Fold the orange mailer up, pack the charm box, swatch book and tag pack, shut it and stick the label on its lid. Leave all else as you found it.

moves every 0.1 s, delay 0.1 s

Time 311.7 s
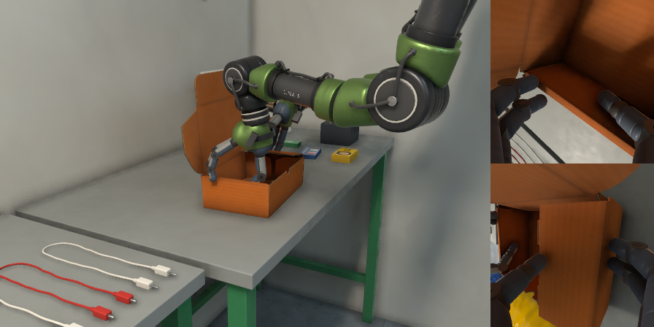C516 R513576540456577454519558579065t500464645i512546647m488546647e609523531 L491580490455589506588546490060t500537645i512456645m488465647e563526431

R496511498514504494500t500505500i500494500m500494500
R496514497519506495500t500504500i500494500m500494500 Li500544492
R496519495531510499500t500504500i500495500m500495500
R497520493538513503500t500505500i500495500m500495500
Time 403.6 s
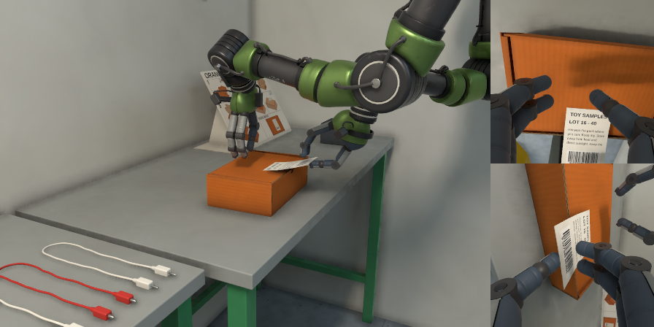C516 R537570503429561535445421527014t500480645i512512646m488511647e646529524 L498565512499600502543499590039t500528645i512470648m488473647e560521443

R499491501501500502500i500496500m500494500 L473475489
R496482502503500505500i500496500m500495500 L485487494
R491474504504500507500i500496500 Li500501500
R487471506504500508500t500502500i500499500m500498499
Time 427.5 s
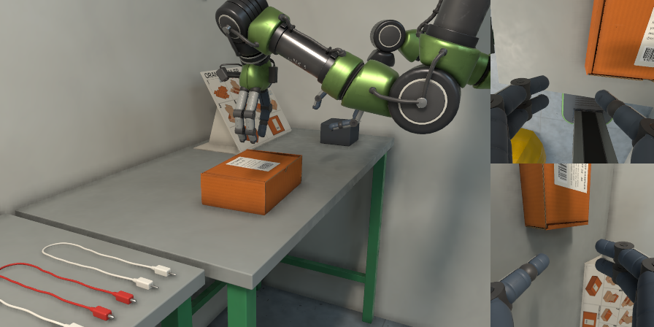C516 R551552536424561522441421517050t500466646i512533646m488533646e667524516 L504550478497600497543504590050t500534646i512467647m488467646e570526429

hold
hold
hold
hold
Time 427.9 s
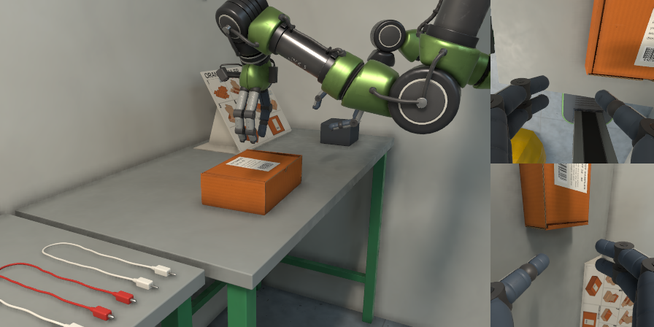C516 R551552536424561522441421517050t500466646i512533646m488533646e667524516 L505550478497600497543504590050t500534646i512467647m488467646e570526429

hold
hold
hold
hold
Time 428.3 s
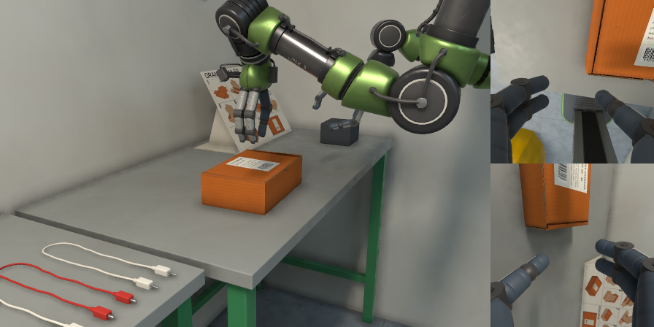C516 R551552536424561522441421517050t500466646i512533646m488533646e667524516 L504550478497600497543504590050t500534646i512467647m488467646e570526429

done
